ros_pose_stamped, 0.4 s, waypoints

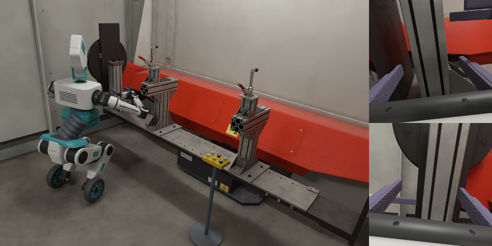R 550 -3 234, 35 93 8, 94 -35 -4, 128. L 529 94 129, 95 -33 1, -32 -95 0, 128. Base. Camera -1537 -1502 1043, 85 33 -41, 39 -92 7
right_pose: {position: {x: 0.5505, y: -0.0034, z: 0.2341}, orientation: {x: -0.564, y: -0.376, z: -0.596, w: 0.431}}
right_gripper: {position: 0.1280}
left_pose: {position: {x: 0.5285, y: 0.0937, z: 0.1287}, orientation: {x: 0.695, y: -0.117, z: 0.700, w: 0.116}}
left_gripper: {position: 0.1280}
base: {forward: 0.0000, left: 0.0000, turn_left: 0.000}

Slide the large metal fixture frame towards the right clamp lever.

right_pose: {position: {x: 0.5794, y: 0.0007, z: 0.2264}, orientation: {x: -0.572, y: -0.395, z: -0.581, w: 0.423}}
left_pose: {position: {x: 0.5702, y: 0.0789, z: 0.1285}, orientation: {x: 0.696, y: -0.116, z: 0.700, w: 0.114}}
base: {forward: 0.0001, left: 0.0000, turn_left: 0.000}
